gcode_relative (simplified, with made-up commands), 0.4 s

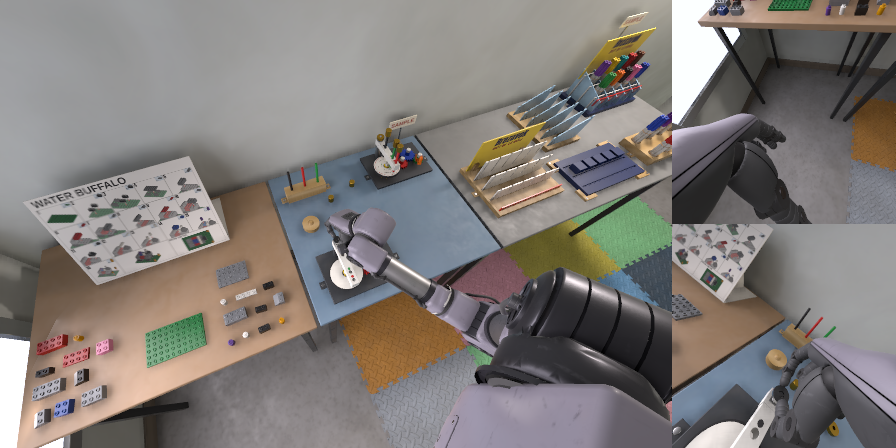R 422 -354 115, 2 11 -99, 94 -34 -1, 9, tips 15 29 108, 22 61 110, 5 45 64, -12 42 58, -27 39 53. L 77 288 52, -41 -34 -84, -86 -17 49, 96, tips 15 12 123, 26 -105 124, 5 -106 125, -16 -106 122, -40 -102 103. Base. Head -53 60. Camera 200 -53 856, 30 -40 -87, -80 -60 0

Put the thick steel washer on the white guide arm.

T1 G91 G1 X0.0 Y0.1 Z-4.4 A0.0 B0.0 C0.0 S0.0
T1 M100 (thumb) 1.1 0.4 -0.1
T1 M100 (little) -0.2 0.9 -1.1
